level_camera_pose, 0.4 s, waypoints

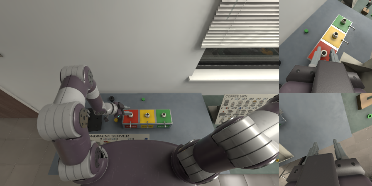R 438 750 164, 1 100 1, 96 0 -28, 52. L -75 748 374, 65 71 27, 40 -2 -92, 31. Base. Head 0 55. Camera 1734, 0 82 57, 100 0 0
R609687291501600501596500472052 L481687343565571527540498408031 B500500500 E500500

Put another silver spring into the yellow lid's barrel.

R609688291501600501596499472052 L459693359538583541563510423031 E501500
